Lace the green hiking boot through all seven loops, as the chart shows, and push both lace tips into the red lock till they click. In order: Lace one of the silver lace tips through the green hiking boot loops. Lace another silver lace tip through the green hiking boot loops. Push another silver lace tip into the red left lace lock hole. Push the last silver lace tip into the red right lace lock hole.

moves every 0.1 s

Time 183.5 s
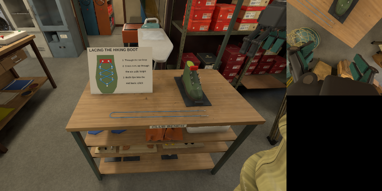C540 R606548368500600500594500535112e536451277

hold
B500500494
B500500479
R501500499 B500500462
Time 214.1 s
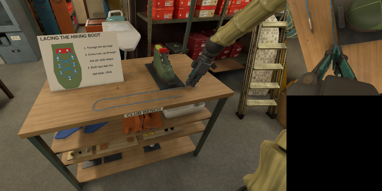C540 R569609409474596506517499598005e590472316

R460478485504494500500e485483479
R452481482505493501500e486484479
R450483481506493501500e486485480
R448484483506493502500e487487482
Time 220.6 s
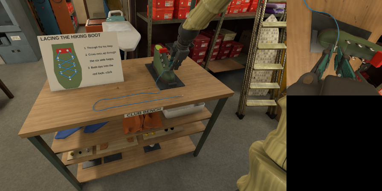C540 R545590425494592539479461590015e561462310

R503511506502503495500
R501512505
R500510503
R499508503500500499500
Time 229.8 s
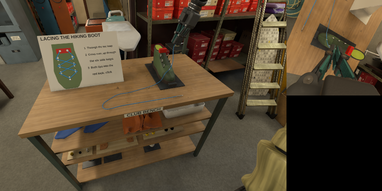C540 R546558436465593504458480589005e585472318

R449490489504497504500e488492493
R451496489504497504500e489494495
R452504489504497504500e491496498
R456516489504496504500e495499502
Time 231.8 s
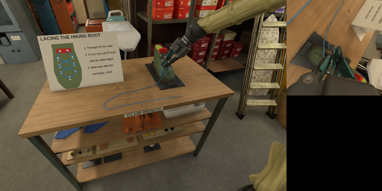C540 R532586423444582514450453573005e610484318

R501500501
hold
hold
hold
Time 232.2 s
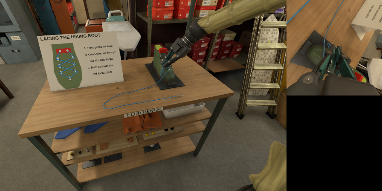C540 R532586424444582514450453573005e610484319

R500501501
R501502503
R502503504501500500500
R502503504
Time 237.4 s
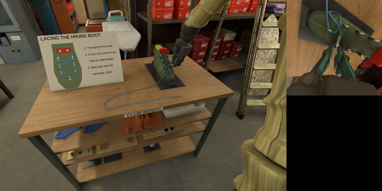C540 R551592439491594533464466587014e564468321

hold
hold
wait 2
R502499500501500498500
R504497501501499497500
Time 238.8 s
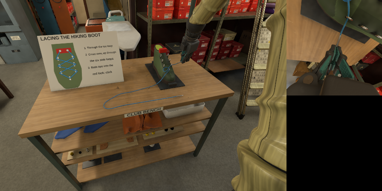C540 R568589444506594533459472587002e559470324

R543523508487508496500e497523533
R539531508487508496500
R534536507488508497500
R527536505489508497500
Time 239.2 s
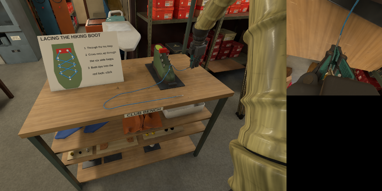C540 R585602447513598513469492595002e560482339

R514529503492506498500
R502521500496503499500
R496512498
R494506497
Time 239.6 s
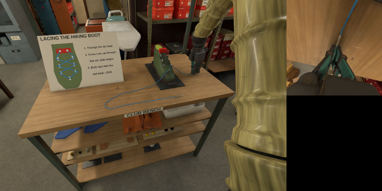C540 R589611448515599504474500597002e559489346

R496502499500500500500
R498500499500500500512
hold
hold
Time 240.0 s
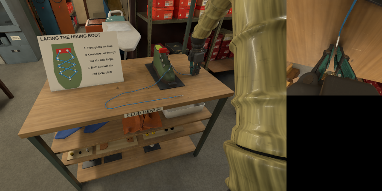C540 R587613448515599504474500597012e558489346

hold
R499499500
R495496499498500504500
R490494497497500509500
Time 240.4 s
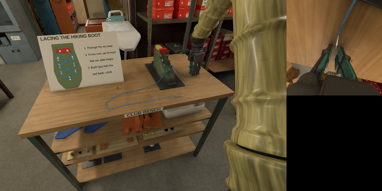C540 R586612448513599503474500597018e560489346

R485495495497500513500
R479496494496500516500
R476497493495500517500
R476498493495500517500e530507498
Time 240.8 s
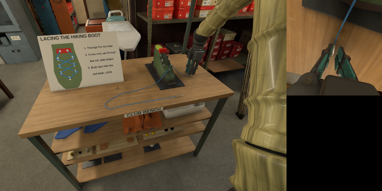C540 R578610445492600498474500597018e573490344

R480499494496500515500
R485498496497500511500
R492498497498500507500
hold
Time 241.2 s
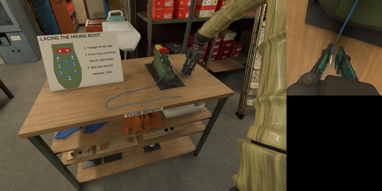C540 R572610444476597493474500597018e581492344

hold
R499500500
hold
hold
R500500497500494500497
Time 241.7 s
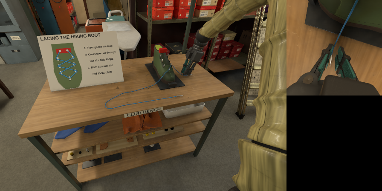C540 R572610444475597493474500597018e582492344

R501502496501488500500
R501505497501490500500
R500507498500495500500
R499505499
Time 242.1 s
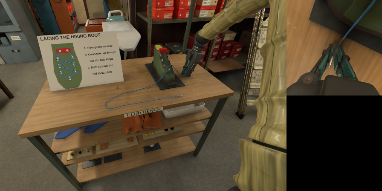C540 R572612442476597490462500592015e584494345

hold
R500501500500500500492
R499501500500500500485
hold
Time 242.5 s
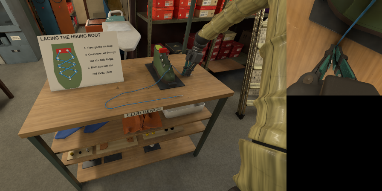C540 R572613442476597490462500592006e584494345

hold
hold
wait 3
R500500499e511503499
Re524507497
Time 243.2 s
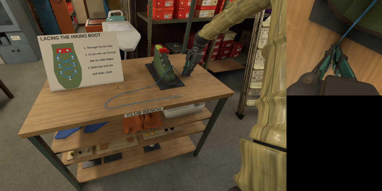C540 R572613442476597490461500592005e586494345

R501500500500500500500e530510496
Re531512496
Re531514496
Re530515496
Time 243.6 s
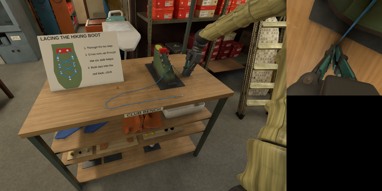C540 R572613443477597490461500592005e598499343

R500500499e530516496
Re529518497
Re528519497
Re527520498
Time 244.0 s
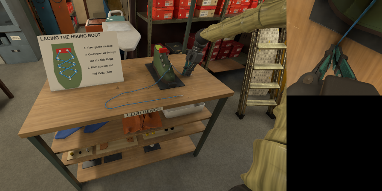C540 R572613442476597490461500592005e611506341

R500500500e526521498
Re525523498
Re523524499
Re522524499
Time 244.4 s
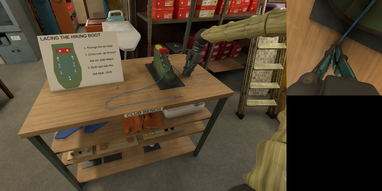C540 R572613442476597490461500592005e621516341

R500500499500500500500e521525499
Re520526499
Re518526500
Re516525500
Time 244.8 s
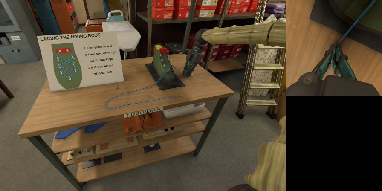C540 R572613442477597490461500592005e630527340

Re514525501
Re513526501
Re512525501
Re510524501
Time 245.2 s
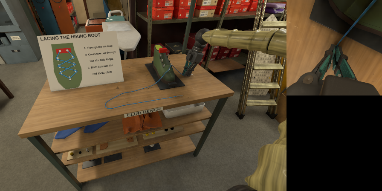C540 R572612442477597490461500592005e635537340

Re509523501
R500496500500501500500e507516499
R501490499e503504499
R502477498500503501500e504497495
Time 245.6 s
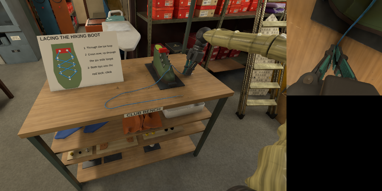C540 R572610442476597490462500593005e638544340

R504463497500507502500e507495491
R508454496500511503500
R512450495500515504500
R515448494500517504500
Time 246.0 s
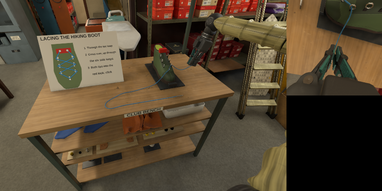C540 R577590441470595496481498598005e643541334

R515447493500518504500
R514447493501518505500
R514447493501518505500e513502484
R515447493501518504500e512505486
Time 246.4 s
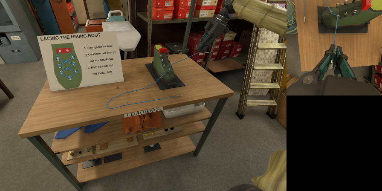C540 R583567438463593507508496600005e649540326

R515449494502518504500
R514448494502518504500
R514448493502518504500
R513447492503518503500
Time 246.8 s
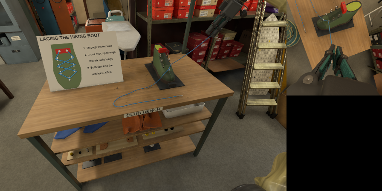C540 R589547436461590518532494595005e651538320

R513447492503518503500
R512447492503518503500e503497493
R512447492504518503500e502500497
R513448493504518502500e500499499
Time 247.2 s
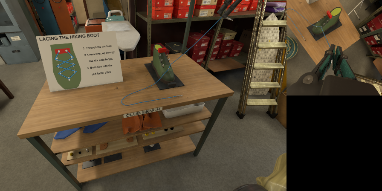C540 R596522432464586535560492580005e652536316

R513448492504518502500e498494499
R513449492504518502500e497489497
R514448492504518502500e496485496
R512450493504518501500e494487500
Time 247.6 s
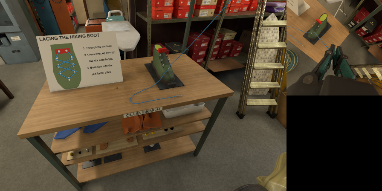C540 R601502429471583547577491563005e650530316

R511455494504519501500e493487501
R506470497503519502500
R501487499502518502500
R495507503499518503500
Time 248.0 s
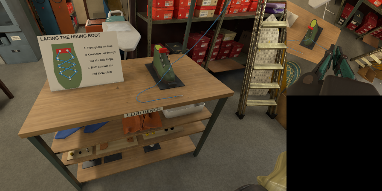C540 R605488428485580558593491536005e649525316

R490523507497518504500
R488531508497518505500
R485531506497518505500
R484528504497517505500
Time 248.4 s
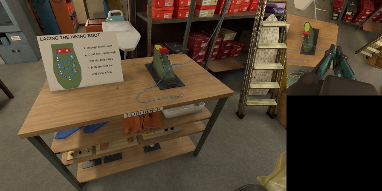C540 R599501431495582557600500510005e649527316

R483528505497517505500
R483528505498518505500e499507506
R483529505499518505500
R485530505499518505500
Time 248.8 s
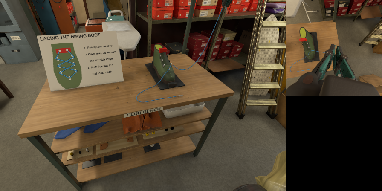C540 R593514434503584555598507483005e650529318

R486529505499517506500
R486530505499517506500
R485530505500518506500
R484529504501518505500
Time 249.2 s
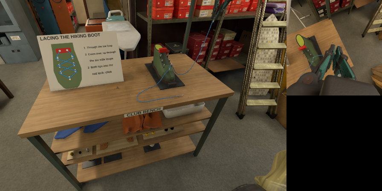C540 R588525436509585553591515460005e648530320

R485529503501518505500e497504508
R485529504501517506500
R485530504501517506500
R485529503502518505500
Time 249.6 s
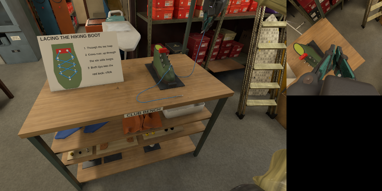C540 R581541438517585550573523435005e647531324

R484528503502518505500
R484529504503517505500
R484530504503517505500
R484530503503518505500
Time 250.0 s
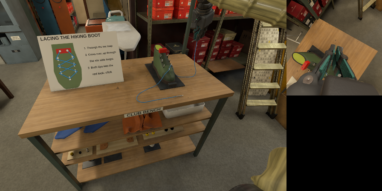C540 R574554440524584548551531420005e643530328

R484529503504518505500
R483528502504517504500
R483528501504517504500
R481526497504518504500
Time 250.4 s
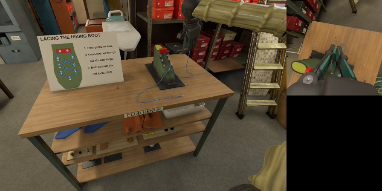C540 R568565440531583546529538412005e638528333

R479523491505518503500
R477521486505517503500
R476519485505517503500e485496512
R475517487504514502500e482496514
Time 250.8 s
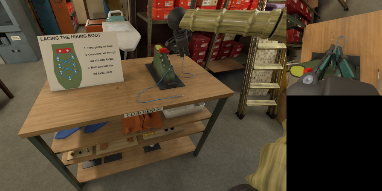C540 R557576435539582542501546411005e632526338

R474515491503511501500
R475511497501507501500
R476507501
R481505503
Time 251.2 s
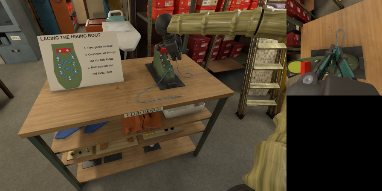C540 R547580434542581540493547412005e623522344

R487504503
R493501502
R497499500
R499499499501500500500
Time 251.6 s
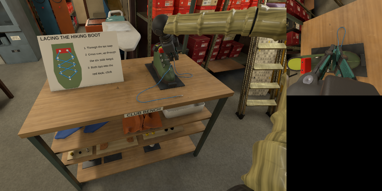C540 R544581435542581540493547412005e619521345

hold
hold
R498500501
R497501502
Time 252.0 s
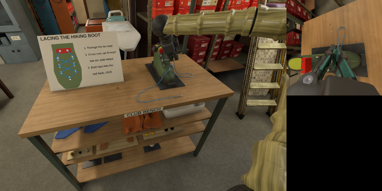C540 R544581435542581541493548412005e619521346

R496502503
R496502503500499500500e498504504
R495502502
R495502502501498501500
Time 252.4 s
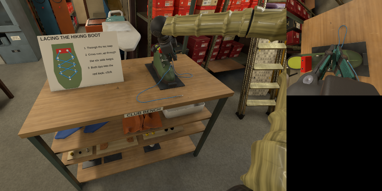C540 R542583436542581541494548412005e618522347

R494501502501496501500
R495500501501496501500
R495500501500496501500
R494500501500496501500
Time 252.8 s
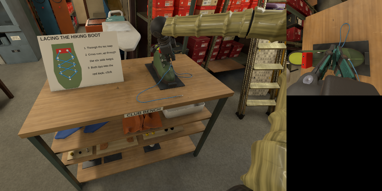C540 R540583437538581544498548412005e618522347

R494500502501495501500
R495501502501494500500
R496501501501493500500
R495500501501491499500
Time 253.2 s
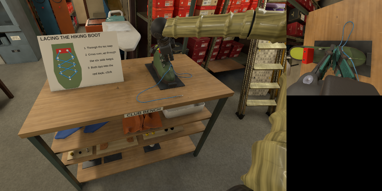C540 R538584438534581548505549413005e619523346

R495499501501490498500
R495500501501491498500
R496500501500493499500
hold
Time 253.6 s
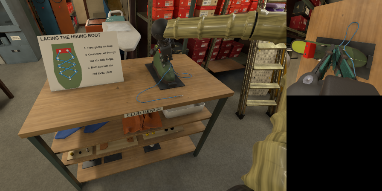C540 R536584439529580553518550415005e621523346

hold
R499500500501500500510
R499500500500500500509
R500500499500500500500
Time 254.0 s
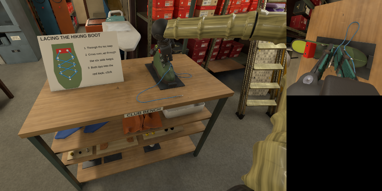C540 R536584439529580553518550415015e621523346

hold
hold
R500497499
R501493497e503502499
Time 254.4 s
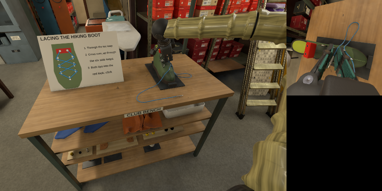C540 R536583438529580553518550415015e621523345

R502491495
R502491494
R501493496
hold
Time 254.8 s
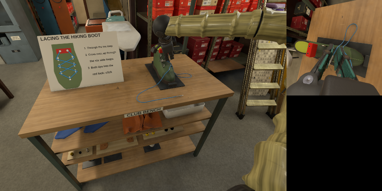C540 R537580437529580553518550415015e623523344

hold
hold
hold
R494499499498499503500
R488500499495498507500
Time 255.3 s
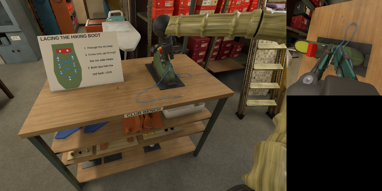C540 R536580437527581552518549415015e623523344

R483501499493497511500
R480501499491496513500
R479501499491496514500
R478501499491496514500e502512505
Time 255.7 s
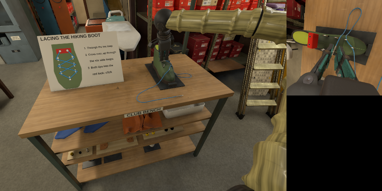C540 R528580436510590543514542410015e623526345

R480502500492496514500
R482505501493496513500
R488510503495497508500
R493514505
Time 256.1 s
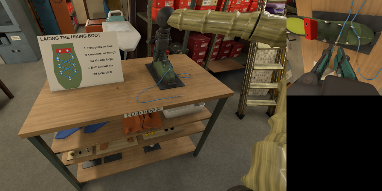C540 R521583437493594533512534407015e623530348

R496513505
R498509502500500501500
R500504501
R500501500
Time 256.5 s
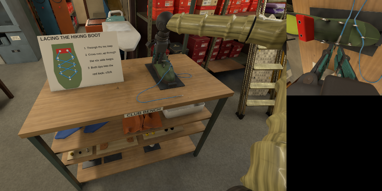C540 R520587438491594533512534407015e622531349

hold
R499500499500500500485
hold
hold
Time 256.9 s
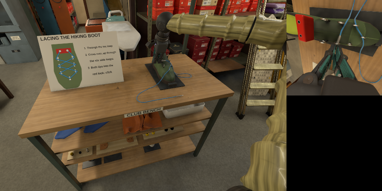C540 R520587438491594533512534407002e622531349

hold
hold
hold
R497498499500499503500
R495496499500499506500
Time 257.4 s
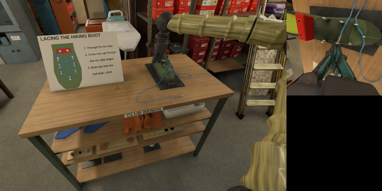C540 R520587438488594533511534407002e623532348

R492493498499499510500
R487491497499499513500e510513498
R484492497499499513500
R482494498498499510500
